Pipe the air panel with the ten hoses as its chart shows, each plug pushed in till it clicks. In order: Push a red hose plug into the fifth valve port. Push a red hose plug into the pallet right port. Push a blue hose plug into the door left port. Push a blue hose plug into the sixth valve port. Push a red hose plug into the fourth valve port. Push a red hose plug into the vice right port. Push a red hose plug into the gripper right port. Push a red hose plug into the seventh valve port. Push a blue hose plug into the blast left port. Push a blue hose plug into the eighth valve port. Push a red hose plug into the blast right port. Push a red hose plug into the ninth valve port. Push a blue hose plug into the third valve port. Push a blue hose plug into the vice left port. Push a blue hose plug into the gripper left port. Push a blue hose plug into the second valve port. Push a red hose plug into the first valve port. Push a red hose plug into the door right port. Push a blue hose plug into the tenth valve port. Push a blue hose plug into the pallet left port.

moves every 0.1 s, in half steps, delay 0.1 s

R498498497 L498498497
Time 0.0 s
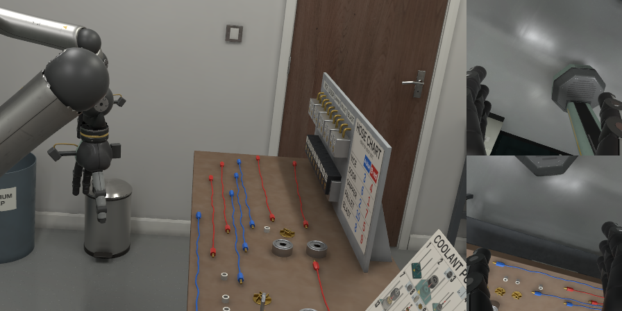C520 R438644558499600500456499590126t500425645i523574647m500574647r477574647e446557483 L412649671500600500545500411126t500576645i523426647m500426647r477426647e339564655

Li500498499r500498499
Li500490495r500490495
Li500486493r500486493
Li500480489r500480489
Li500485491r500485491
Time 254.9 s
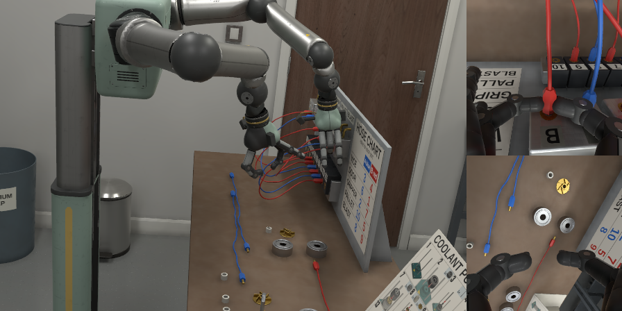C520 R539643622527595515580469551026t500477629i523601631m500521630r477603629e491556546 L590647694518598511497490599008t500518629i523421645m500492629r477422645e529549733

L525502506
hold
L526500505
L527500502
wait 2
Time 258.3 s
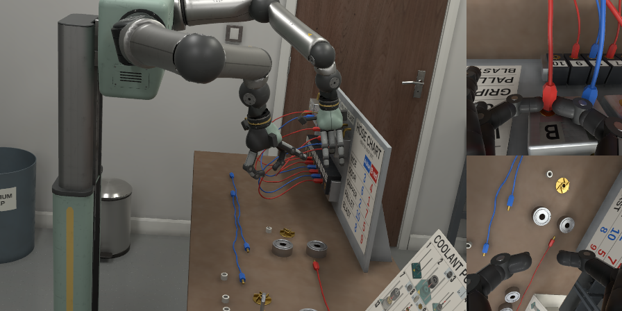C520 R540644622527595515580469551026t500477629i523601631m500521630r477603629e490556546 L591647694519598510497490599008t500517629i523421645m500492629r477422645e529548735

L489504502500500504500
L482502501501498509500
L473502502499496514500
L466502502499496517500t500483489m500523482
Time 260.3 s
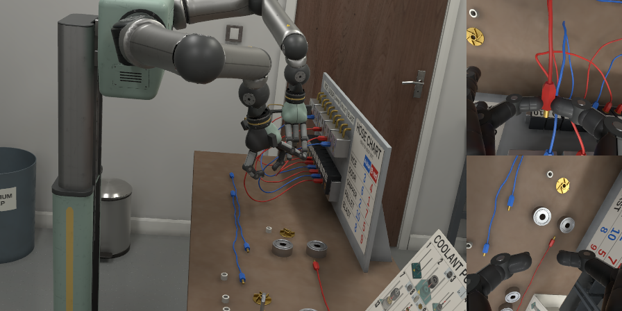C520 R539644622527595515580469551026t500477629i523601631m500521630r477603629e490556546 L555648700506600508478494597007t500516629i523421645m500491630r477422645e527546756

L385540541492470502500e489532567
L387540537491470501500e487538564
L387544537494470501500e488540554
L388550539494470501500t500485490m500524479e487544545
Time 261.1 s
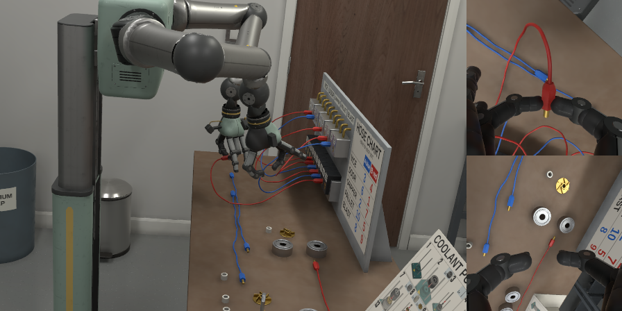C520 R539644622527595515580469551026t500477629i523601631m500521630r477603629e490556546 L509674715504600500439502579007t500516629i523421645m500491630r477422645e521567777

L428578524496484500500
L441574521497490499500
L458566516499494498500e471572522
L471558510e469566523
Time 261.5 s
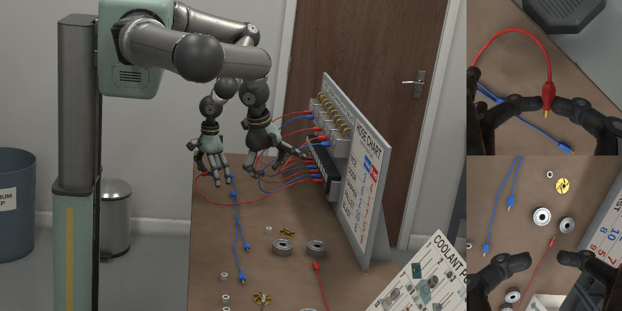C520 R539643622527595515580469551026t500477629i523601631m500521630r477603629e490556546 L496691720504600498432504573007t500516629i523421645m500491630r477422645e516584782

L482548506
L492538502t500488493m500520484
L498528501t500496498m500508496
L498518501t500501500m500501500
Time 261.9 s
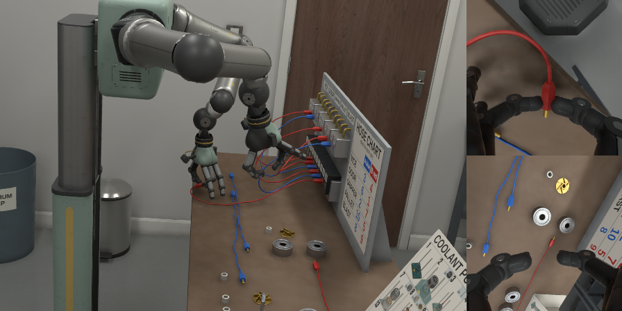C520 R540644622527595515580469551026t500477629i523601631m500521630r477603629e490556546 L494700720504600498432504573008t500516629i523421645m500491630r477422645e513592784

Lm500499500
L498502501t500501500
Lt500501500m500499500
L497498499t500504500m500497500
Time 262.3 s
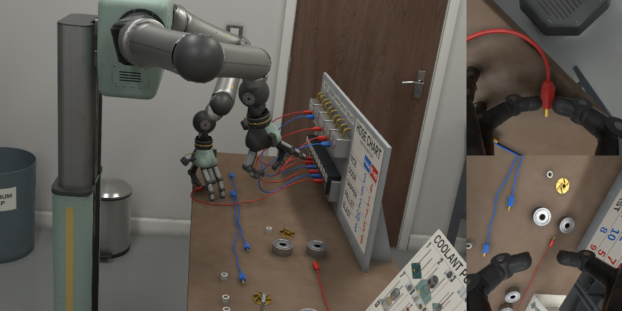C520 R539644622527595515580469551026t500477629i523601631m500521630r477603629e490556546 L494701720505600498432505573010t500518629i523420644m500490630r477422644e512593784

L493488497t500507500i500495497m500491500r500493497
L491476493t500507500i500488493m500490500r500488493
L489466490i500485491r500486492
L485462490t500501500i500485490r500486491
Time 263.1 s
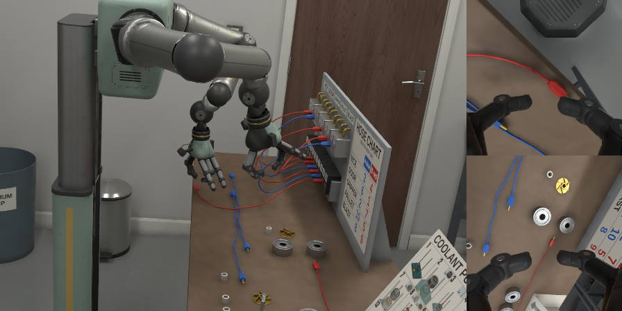C520 R539644622527595515580469551026t500477629i523601631m500521630r477603629e490556546 L491692718504600498432504573027t500523629i523399631m500479631r477400631e516589780

Lr500498498
hold
L498498501
hold
L498498501500498500500
L498500501500494500500
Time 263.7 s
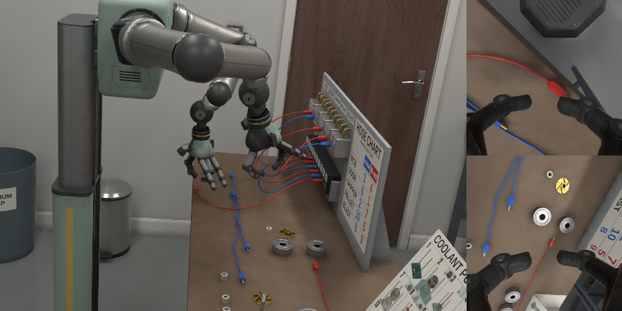C520 R539644622527595515580469551026t500477629i523601631m500521630r477603629e490556546 L491692718504600498432504573027t500523629i523398629m500479631r477398629e516589780

L498500504500484500500
L496500505500470500500
L494500506500458500500
L494500506500452500500
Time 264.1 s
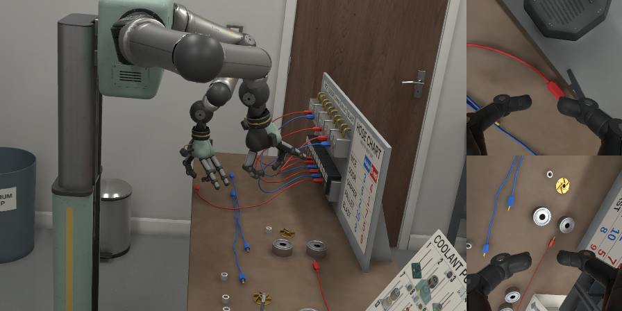C520 R540644622527595515580469551026t500477629i523601631m500521630r477603629e490556546 L491692718504600499418504557027t500523629i523398629m500479631r477398629e515590780

L494500506500448500500e498506501
L494500506500448500500e499504503
L495500499497458499500e471538517
L496500500499470498500e431586544
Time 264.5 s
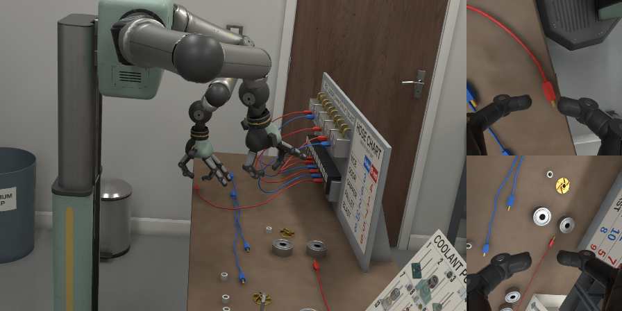C520 R540644621527595515580469551026t500477629i523601631m500521630r477603629e490556546 L490692718505600500403504523027t500523629i523398629m500479631r477398629e512594783

L498502508500478500500e412596548
L499504514500482500500e424570536
Le461532516
hold
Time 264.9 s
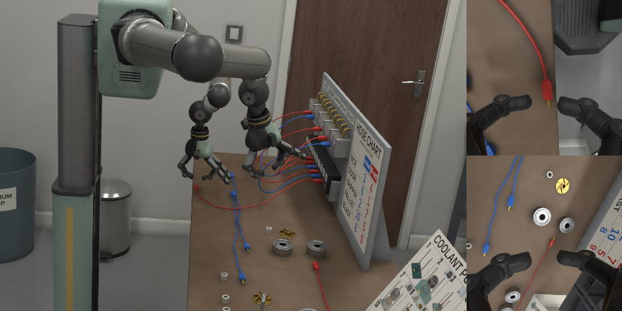C520 R539643622527595515580469551026t500477629i523601631m500521630r477603629e490556546 L490693720504600500401504510027t500523629i523398629m500479631r477398629e498609790

hold
hold
hold
hold
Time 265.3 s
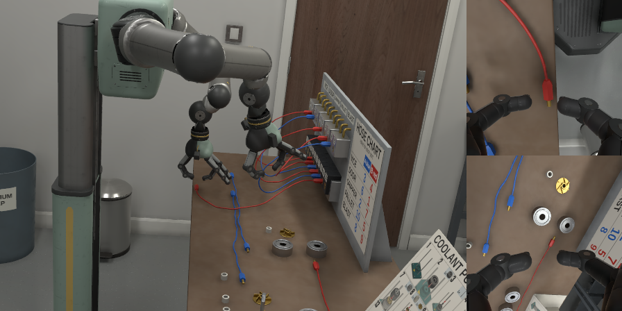C520 R540644622527595515580469551026t500477629i523601631m500521630r477603629e490556546 L490693720504600500401504510027t500523629i523398629m500479631r477398629e498609790

L497504502500496500500
L498512501500492500500
L499516503499488498500
hold
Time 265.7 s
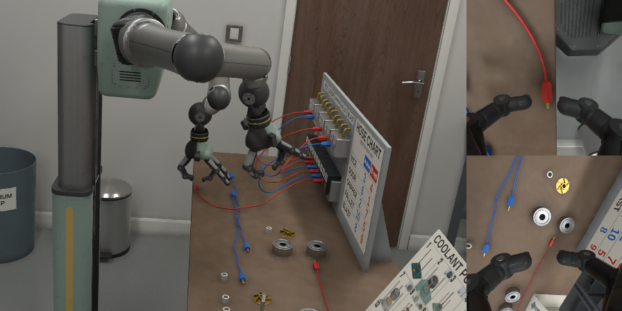C520 R540644622527595515580469551026t500477629i523601631m500521630r477603629e490556546 L490695720505600500400505505027t500523629i523398629m500479631r477398629e496611790

hold
hold
Le483516503
L498500504 B500499500
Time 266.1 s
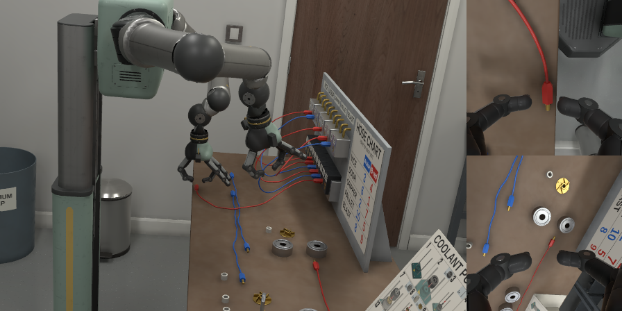C520 R540644622527595515580469551026t500477629i523601631m500521630r477603629e490556546 L490695720505600500400505504027t500523629i523398629m500479631r477398629e495612791

L497500507 B500497500
L498496508 B500495500
L499496510 B499494500
L499498514 B499493500
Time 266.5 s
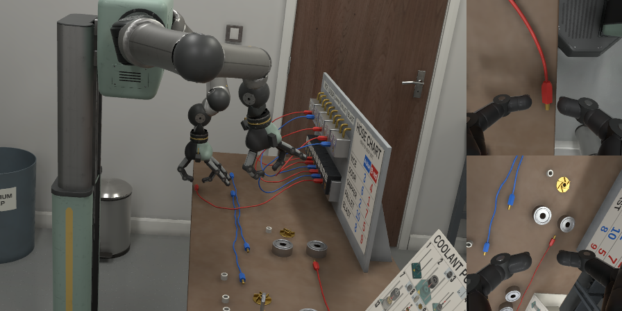C520 R540644620527595515580469552026t500477629i523601631m500521630r477603629e490556544 L490695720505600500400505504027t500523629i523398629m500479631r477398629e493612791

L499500517 B499491500
L498500520 B500490500
L500500523 B499489500
L500498523 B499488500
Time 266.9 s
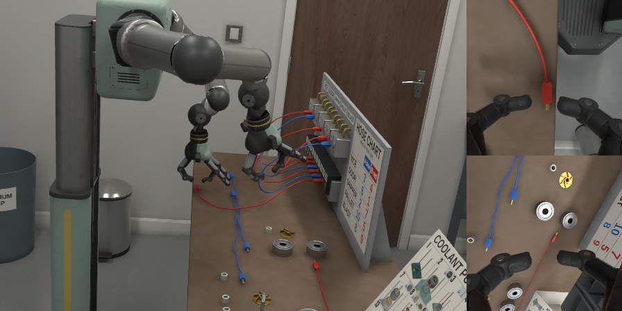C520 R539644616527595515580469551026t500477629i523601631m500521630r477603629e490556540 L490695720505600500400505504027t500523629i523398629m500479631r477398629e489610791

L499498526 B499486500
L499498529 B499486500
L499500529 B499485501
L498500532 B499484501
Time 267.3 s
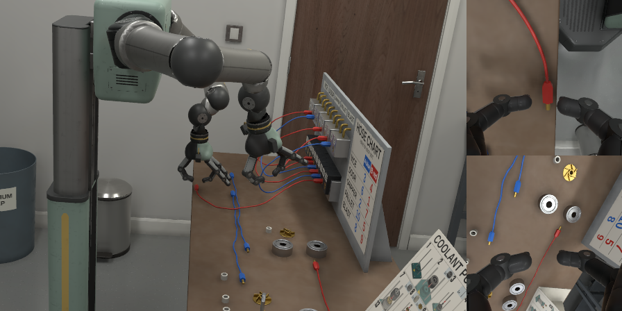C520 R539644609527595515580469552026t500477629i523601631m500521630r477603629e490556534 L490695720505600500400505504027t500523629i523398629m500479631r477398629e484606791

L499498533501500502500 B499484500
L501498532 B499484500
L502500534 B499484500
L500500535 B498484500
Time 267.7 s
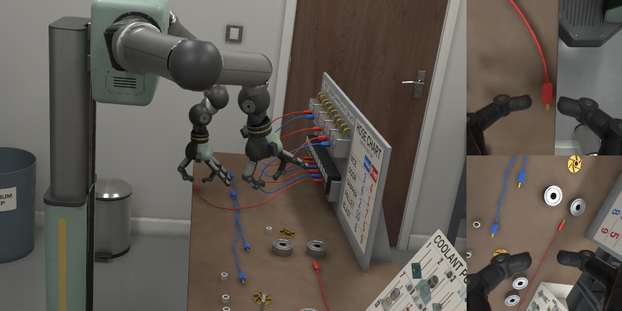C520 R539644602527595515580469552026t500477629i523601631m500521630r477603629e490556527 L490695721504600501400504504027t500523629i523398629m500479631r477398629e478602790

L499498533 B498484500
L497498530 B499484500
L498500532 B499484500
L500500531 B499485500
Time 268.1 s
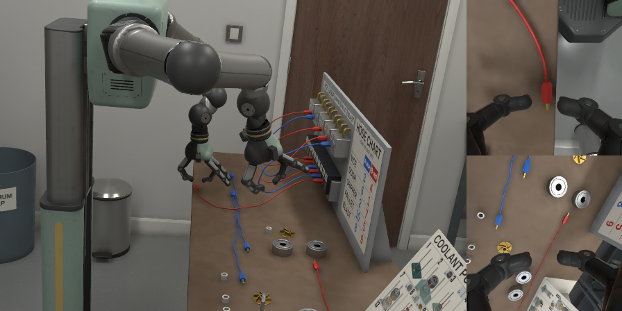C520 R539643595527595515580469552026t500477629i523601631m500521630r477603629e490556519 L490695720504600501400504504027t500523629i523398629m500479631r477398629e471597788

L500498528 B499486500
L500498528 B499487500
L499500526 B499488501
L498500524501500497500 B499488501
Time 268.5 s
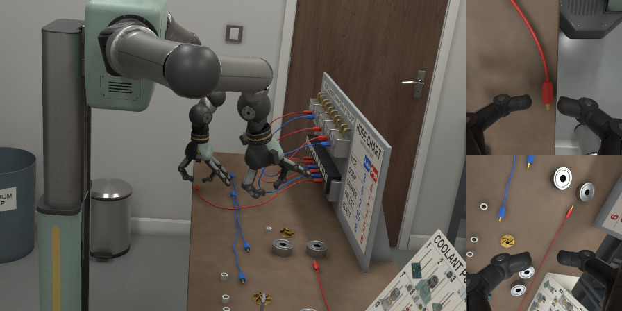C520 R539644589527595515580469552026t500477629i523601631m500521630r477603629e490556514 L490695721504600500400504504027t500523629i523398629m500479631r477398629e466593786

L499500522 B499489500
L499498517500500500500 B499491500
L499498514 B500493500
L499500514 B500494500
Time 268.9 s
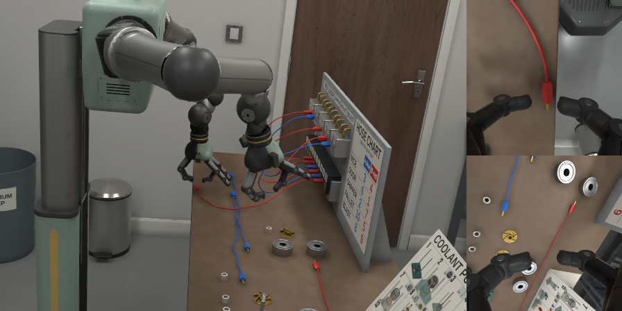C520 R538644585527595516580469552026t500477629i523601631m500521630r477603629e490556509 L490695720504600501400504504027t500523629i523398629m500479631r477398629e463590783

L500500512 B500495500
L498500508 B499496500
hold
hold
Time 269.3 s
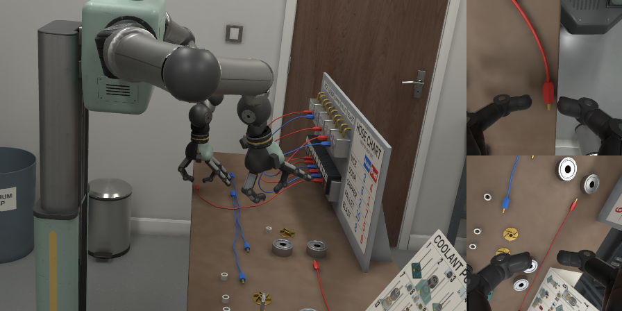C520 R538644584527595515580469552026t500477629i523601631m500521630r477603629e490556508 L490695720504600501400504504027t500523629i523398629m500479631r477398629e462589782

hold
hold
hold
hold
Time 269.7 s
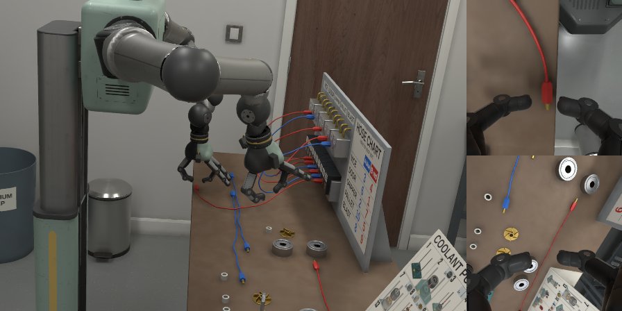C520 R538644584527595515580469552026t500477629i523601631m500521630r477603629e490556508 L490695720504600501400504504027t500523629i523398629m500479631r477398629e462589782

hold
hold
L499504498500496500500
L499508498500492500500
L500512496502490499500
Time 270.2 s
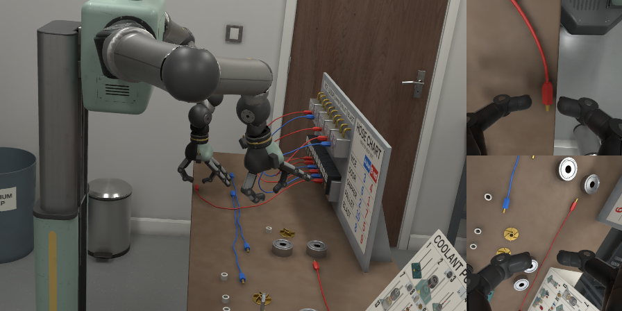C520 R538644584527595515580469552026t500477629i523601631m500521630r477603629e490556508 L490696720504600501400504501027t500523629i523398629m500479631r477398629e462590782

L501514495502486499500
L500518496500488500500
L498520497500494500500
L497520499
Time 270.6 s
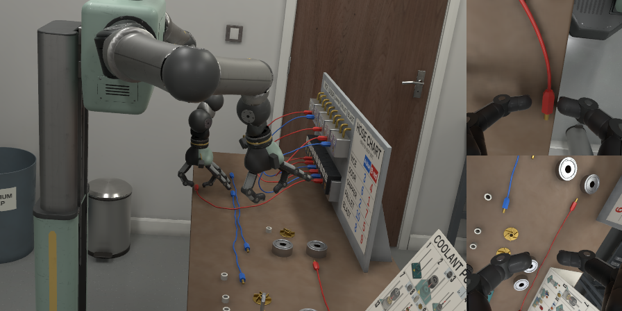C520 R538644584527595515580469552026t500477629i523601631m500521630r477603629e490556508 L491700719504600502400504493027t500523629i523398629m500479631r477398629e463593780

L497520499t500499500m500501500
L500512500t500495500m500505500
L500504500
L500502500m500505500
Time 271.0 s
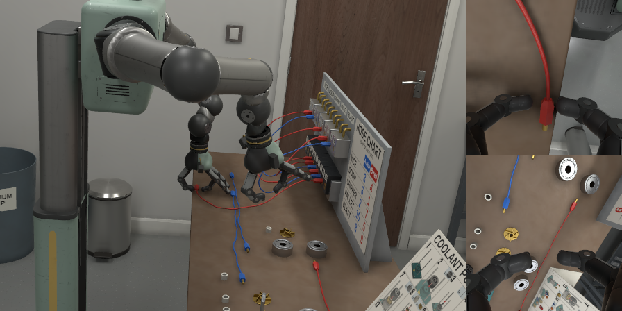C520 R538643584527595515580469552026t500477629i523601631m500521630r477603629e490556508 L491703719504600502400504493020t500520628i523398629m500482630r477398629e463594780

Lt500497501m500505500
L500502500m500505500
Lt500497501m500505500
Lt500497501m500505500
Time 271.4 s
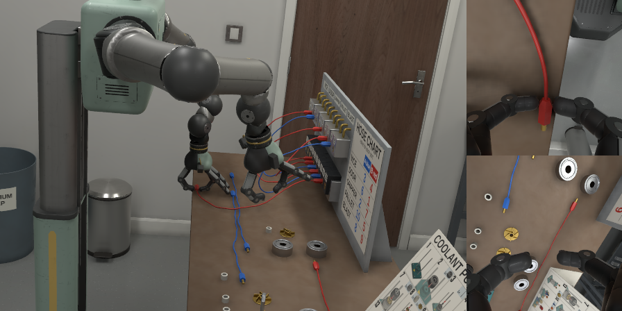C520 R538643584527595515580469552026t500477629i523601631m500521630r477603629e490556508 L490703719504600502400504493014t500518628i523398629m500487631r477398629e463594780

Lt500499499m500504498r500500501
Lt500492495i500504504m500514491r500502502
Lt500486491i500506505m500522483r500506505
Lt500484490i500506505m500523482r500506505
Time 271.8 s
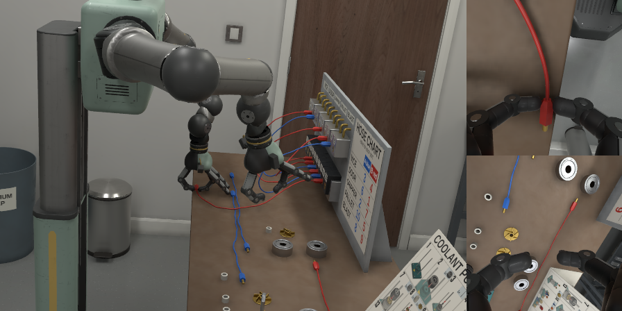C520 R538644584527595515580469552026t500477629i523601631m500521630r477603629e490556508 L490703719504600502400504493009t500517627i523400632m500490629r477400631e463594780

L500502500t500483491i500506505m500524484r500506505
Li500506505m500522486r500506505
L498504501i500506505r500507505
Li500507505
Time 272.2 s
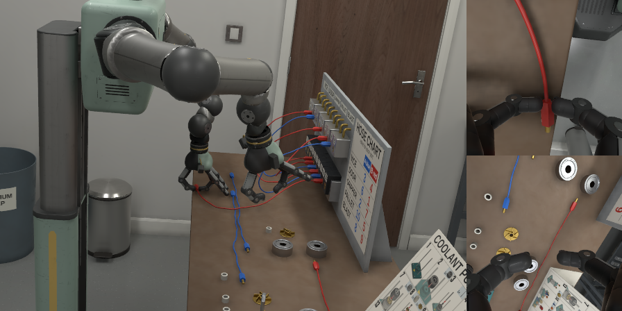C520 R538643584527595515580469552026t500477629i523601631m500521630r477603629e490556508 L491703719505600502400505493008t500516627i523404635m500491628r477405635e463594780

Li500507505m500523485r500507505
hold
L496504500
Lr500507504
hold
L494506501
hold
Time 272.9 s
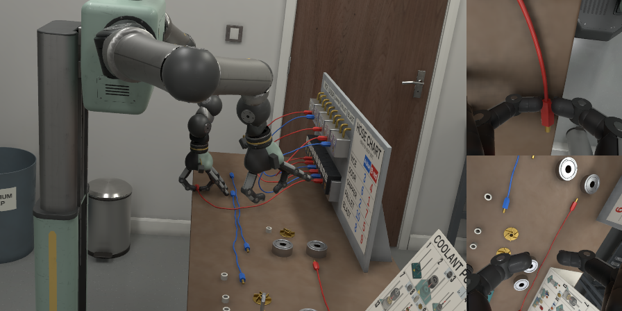C520 R538644584527595515580469552026t500477629i523601631m500521630r477603629e490556508 L491703719506600502400506493008t500516628i523406636m500491629r477408637e463594780

hold
L494504501t500484490i500506504r500507504
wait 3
L496498500501500502500i500507504r500507504
L495492499499500503500
L499474494498502504500i500507504r500507504
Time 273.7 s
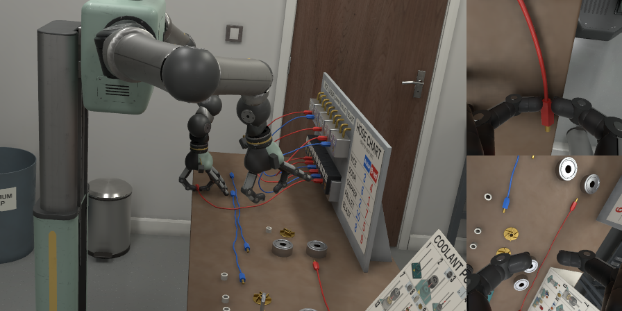C520 R538644584527595515580469552026t500477629i523601631m500521630r477603629e490556508 L491702719506600502400506493008t500516628i523409639m500491629r477411639e463594780

L506452487498508501500t500485490i500507504m500521487r500506503
L523430477498518497500t500488493i500507504m500516491r500506503
L538414466497528495500t500492495i500507504m500511495r500506503
L545408459496534493500t500490494m500514493
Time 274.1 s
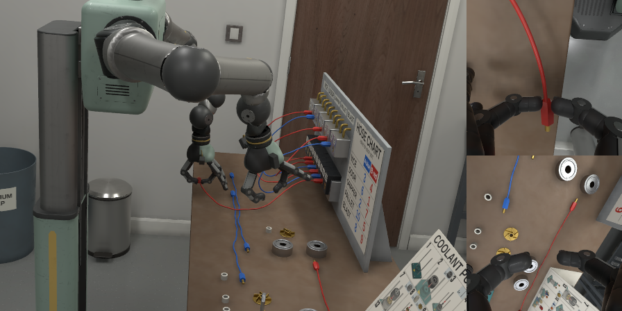C520 R538643584527595515580469552026t500477629i523601631m500521630r477603629e490556508 L495690715507600500400507503008t500516628i523418643m500491630r477419643e467591780

L550408454495538491500t500488493i500503501m500517490r500504502
L554414454492542491500t500486492i500501500m500520487r500502501
L559418451491544489500t500486493m500519486e553460487
L562424447493546488500t500487494i500501500m500519486e562448486
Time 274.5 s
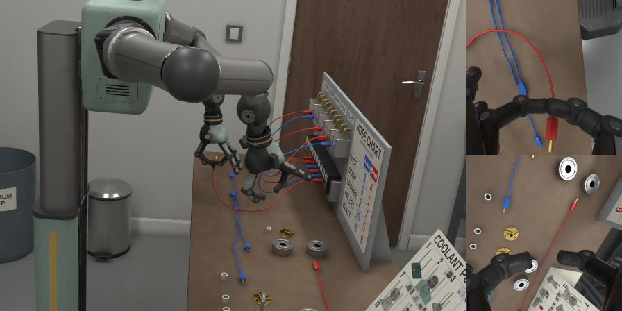C520 R538644584527595515580469552026t500477629i523601631m500521630r477603629e490556508 L506671705513599492406515531000t500511625i523422645m500498626r477423645e476585778

L563428446493548488500t500503504i500476484m500497504r500475484e555458483
L536458467496530493500t500500504m500498504
L510486489t500497503m500498503
Lr500492494
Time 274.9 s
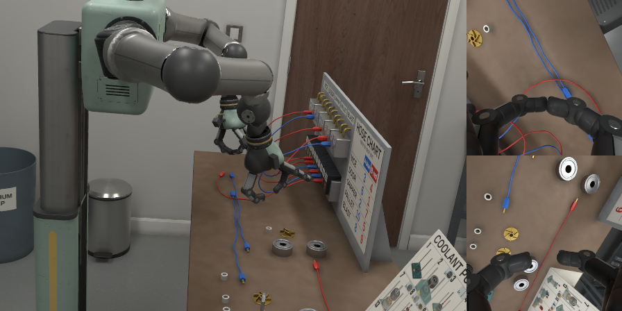C520 R539644584527595515580469552026t500477629i523601631m500521630r477603629e489556508 L517659696516597484419522555000t500511629i523402633m500496631r477402633e484579776

Lt500498499i500498498m500503498
L498500504500500500500i500501501r500501501
L497502511t500504499i500501501m500498499r500502501
L494508525501496502500t500509500i500499500m500489500r500501500
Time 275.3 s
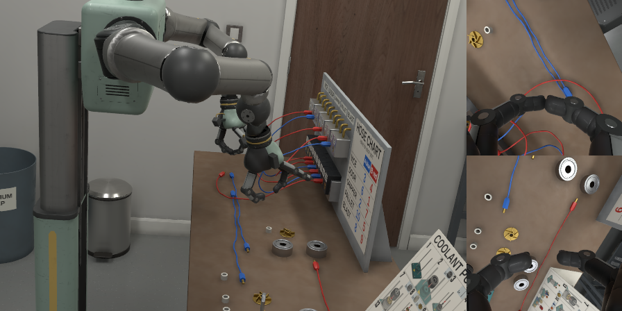C520 R538643584527595515580469552026t500477629i523601631m500521630r477603629e489556508 L517659697516597484419522555000t500510629i523399630m500495631r477398630e483579777

L488518554505492504500t500512500m500484500r500498499
L482528583506488506500
L478534599507486508500t500507500
L476536608509486507500
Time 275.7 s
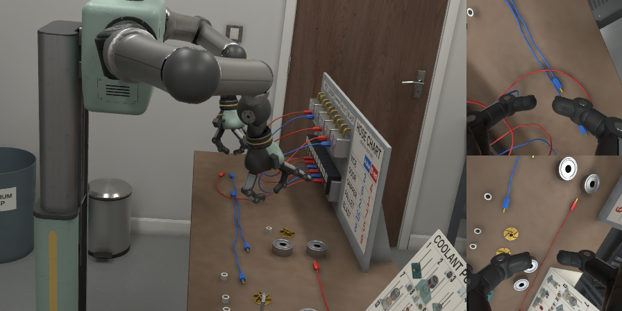C520 R538644584527595516580469552026t500477629i523601631m500521630r477603629e489556508 L514664711514598488415518549022t500520629i523397629m500481631r477397629e469577783

L478536608509486507500
L478536608510484508500t500501500
L479538606510486508500
L482542599507488508500
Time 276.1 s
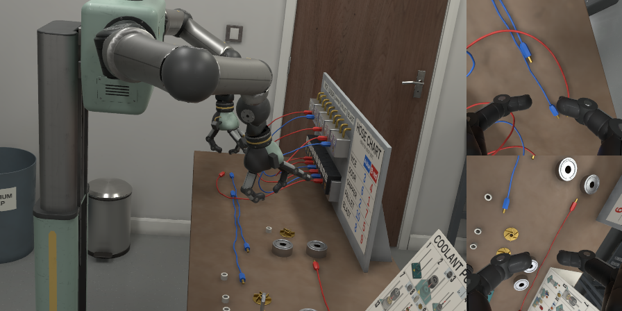C520 R538643584527595515580469552026t500477629i523601631m500521630r477603629e489556508 L510672735508600496409509540026t500523629i523397629m500479631r477397629e455573787

L489550583505490504500
L498558567504492502500
L503564547
L506558529
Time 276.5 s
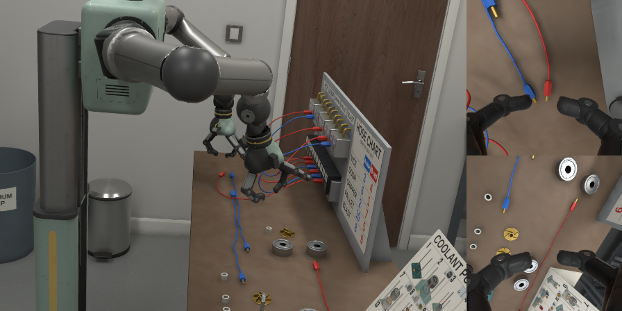C520 R538643584527595515580469552026t500477629i523601631m500521630r477603629e489556508 L508684752505600499406505534026t500523629i523397629m500479631r477397629e453574787

L505538516502500499500
L501518506
hold
hold
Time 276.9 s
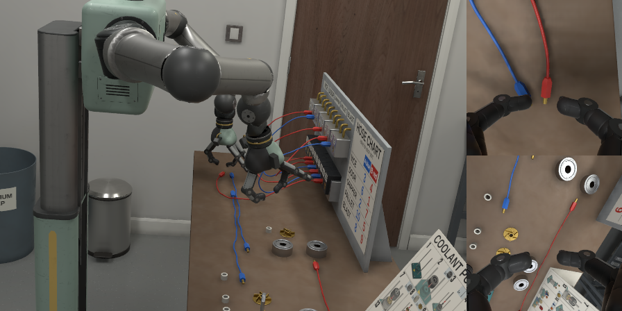C520 R538644584527595515580469552026t500477629i523601631m500521630r477603629e490556508 L509692755505600500406504534026t500523629i523397629m500479631r477397629e454576787

L500498500
hold
L499500498
L499504498
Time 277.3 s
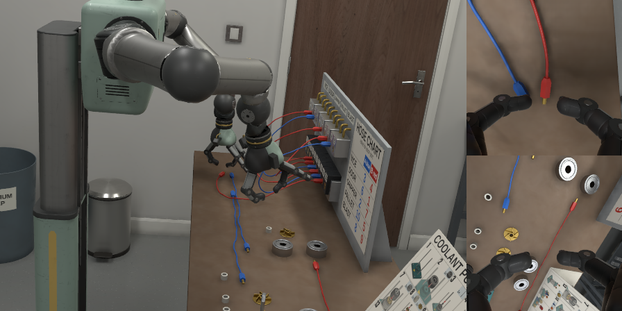C520 R538643584527595515580469552026t500477629i523601631m500521630r477603629e490556508 L509692756505600500406505534026t500523629i523397629m500479631r477397629e454576787

L496512498
L495518499
L494522501501502502500
L496522500e514510496
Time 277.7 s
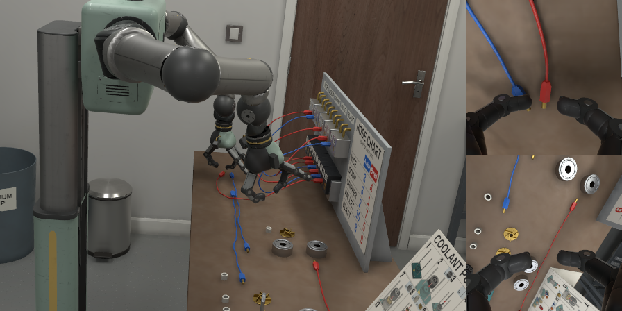C520 R538643584527595515580469552026t500477629i523601631m500521630r477603629e490556508 L509695755505600500406505535026t500523629i523397629m500479631r477397629e455578786

L497520499e512506497
L499516498e511504498
L495512499
L484506505
